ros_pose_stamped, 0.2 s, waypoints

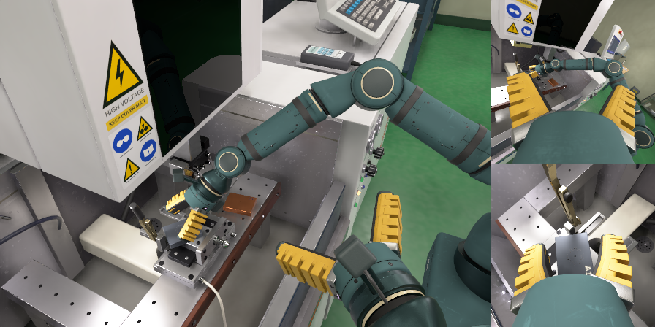R 724 82 342, 45 59 -67, 80 -60 0, 69. L 350 237 679, 69 -72 -7, -66 -67 34, 87. Camera 298 544 1012, 36 -69 -63, -89 -46 -1
right_pose: {position: {x: 0.7236, y: 0.0824, z: 0.3418}, orientation: {x: -0.818, y: -0.407, z: -0.364, w: 0.180}}
right_gripper: {position: 0.0687}
left_pose: {position: {x: 0.3496, y: 0.2370, z: 0.6791}, orientation: {x: 0.712, y: -0.167, z: 0.571, w: 0.373}}
left_gripper: {position: 0.0870}

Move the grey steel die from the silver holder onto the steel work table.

right_pose: {position: {x: 0.7235, y: 0.0868, z: 0.3418}, orientation: {x: -0.814, y: -0.415, z: -0.363, w: 0.184}}
right_gripper: {position: 0.0677}
left_pose: {position: {x: 0.3495, y: 0.2370, z: 0.6791}, orientation: {x: 0.712, y: -0.167, z: 0.571, w: 0.373}}
